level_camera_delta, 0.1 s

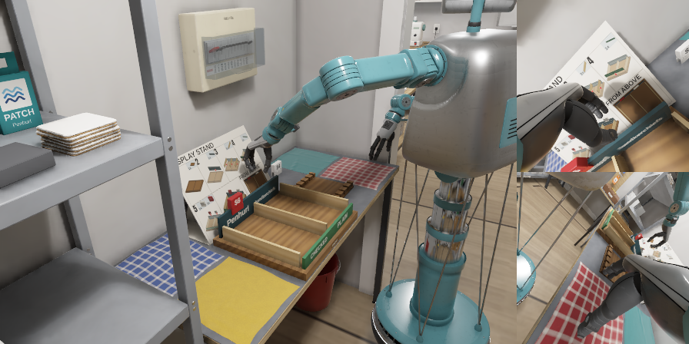R 485 632 1501, -10 99 10, -71 0 -70, 96, tips 15 -12 123, 21 106 124, 4 106 125. L -21 566 1255, -2 100 0, 84 2 -54, 35, tips 15 -22 124, 21 -72 125, 4 -71 125. Base. Camera 742, -2 42 91, 100 4 0

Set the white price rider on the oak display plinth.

R500500500 L525501538500501499500t500500500i500500500m500500500 B500500500
